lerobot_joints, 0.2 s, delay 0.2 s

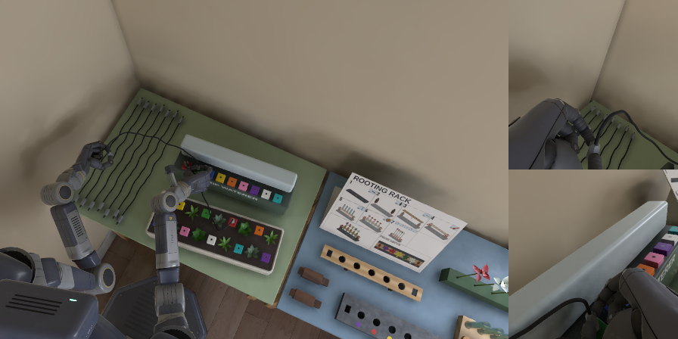R joints -44 32 14 67 -53 -59 117, 634 23 137, 65 37 -66, 50 -86 1, 2, tips 20 33 107, 18 56 109, 6 45 63, -10 43 56, -22 42 51. L joints -42 20 75 119 14 -72 30, 514 284 242, 61 -51 -61, -64 -77 0, 3, tips 17 -34 107, 19 -57 109, 7 -45 62, -10 -43 56, -22 -42 51. Torso joints 626. Base. Camera 200 -272 1477, 36 7 -93, 40 -91 8
{"right_j1.pos": -43.5, "right_j2.pos": 31.7, "right_j3.pos": 13.6, "right_j4.pos": 67.3, "right_j5.pos": -52.6, "right_j6.pos": -59.3, "right_j7.pos": 117.5, "right_grip.pos": 2, "right_thumb_x.pos": 20.2, "right_thumb_y.pos": 33.4, "right_thumb_z.pos": 107.1, "right_index_x.pos": 18.4, "right_index_y.pos": 56.4, "right_index_z.pos": 108.7, "right_middle_x.pos": 6.1, "right_middle_y.pos": 44.9, "right_middle_z.pos": 62.8, "right_ring_x.pos": -9.7, "right_ring_y.pos": 43.1, "right_ring_z.pos": 56.1, "right_little_x.pos": -22.0, "right_little_y.pos": 42.0, "right_little_z.pos": 50.8, "left_j1.pos": -42.3, "left_j2.pos": 19.6, "left_j3.pos": 74.9, "left_j4.pos": 118.9, "left_j5.pos": 14.0, "left_j6.pos": -72.2, "left_j7.pos": 29.7, "left_grip.pos": 3, "left_thumb_x.pos": 17.1, "left_thumb_y.pos": -33.6, "left_thumb_z.pos": 106.6, "left_index_x.pos": 18.6, "left_index_y.pos": -56.9, "left_index_z.pos": 108.6, "left_middle_x.pos": 6.6, "left_middle_y.pos": -45.4, "left_middle_z.pos": 62.4, "left_ring_x.pos": -10.0, "left_ring_y.pos": -42.9, "left_ring_z.pos": 56.0, "left_little_x.pos": -21.8, "left_little_y.pos": -41.8, "left_little_z.pos": 50.7, "t1.pos": 626.0, "forward.pos": 0.0, "left.pos": 0.0, "turn_left.pos": 0.0}

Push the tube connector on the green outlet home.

{"right_j1.pos": -43.6, "right_j2.pos": 31.8, "right_j3.pos": 13.6, "right_j4.pos": 67.1, "right_j5.pos": -52.4, "right_j6.pos": -59.6, "right_j7.pos": 117.3, "right_grip.pos": 0, "right_thumb_x.pos": 17.7, "right_thumb_y.pos": 32.9, "right_thumb_z.pos": 106.5, "right_index_x.pos": 18.5, "right_index_y.pos": 60.9, "right_index_z.pos": 107.3, "right_middle_x.pos": 6.1, "right_middle_y.pos": 43.2, "right_middle_z.pos": 72.1, "right_ring_x.pos": -9.7, "right_ring_y.pos": 40.4, "right_ring_z.pos": 63.5, "right_little_x.pos": -21.0, "right_little_y.pos": 39.3, "right_little_z.pos": 58.3, "left_j1.pos": -42.2, "left_j2.pos": 19.7, "left_j3.pos": 74.9, "left_j4.pos": 118.8, "left_j5.pos": 13.9, "left_j6.pos": -72.2, "left_j7.pos": 29.7, "left_grip.pos": 0, "left_thumb_x.pos": 18.8, "left_thumb_y.pos": -50.6, "left_thumb_z.pos": 96.6, "left_index_x.pos": 22.5, "left_index_y.pos": -38.4, "left_index_z.pos": 95.1, "left_middle_x.pos": 6.6, "left_middle_y.pos": -45.0, "left_middle_z.pos": 62.6, "left_ring_x.pos": -10.3, "left_ring_y.pos": -42.3, "left_ring_z.pos": 56.2, "left_little_x.pos": -21.4, "left_little_y.pos": -41.8, "left_little_z.pos": 50.6, "t1.pos": 625.8, "forward.pos": 0.0, "left.pos": 0.0, "turn_left.pos": 0.0}
